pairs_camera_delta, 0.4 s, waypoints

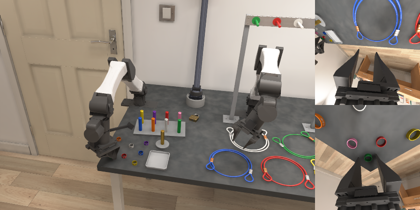R -191 206 1171, -7 89 46, 73 36 -58, 44. L 310 142 1063, -48 81 33, 73 58 -37, 44. Camera 797, 0 -86 -52

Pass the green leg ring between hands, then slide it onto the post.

R: position x=+0 y=+0 z=+0 grip=-27
